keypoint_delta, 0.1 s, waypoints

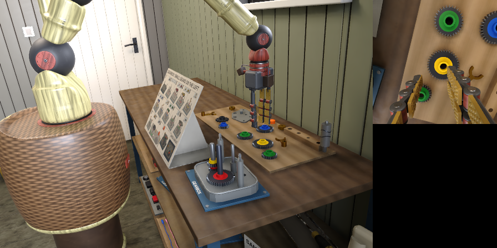R 221 379 959, 0 100 -1, 78 1 63, 40. Base. Camera 494, -4 36 93, 100 10 0

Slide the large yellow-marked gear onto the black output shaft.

R512539512504501502504499502 B500501500
